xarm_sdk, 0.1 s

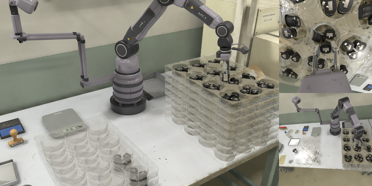R 474 222 1096, 15 9 -99, 51 -86 0, 31. Camera 1274 -704 1621, -76 46 -46, 52 85 0
arm.set_servo_cartesian([474.3, 221.6, 1096.0, 180.0, -9.9, 30.9])
arm.set_gripper_position(290)

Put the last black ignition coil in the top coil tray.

arm.set_servo_cartesian([474.3, 221.6, 1084.0, 180.0, -9.9, 30.9])
arm.set_gripper_position(260)
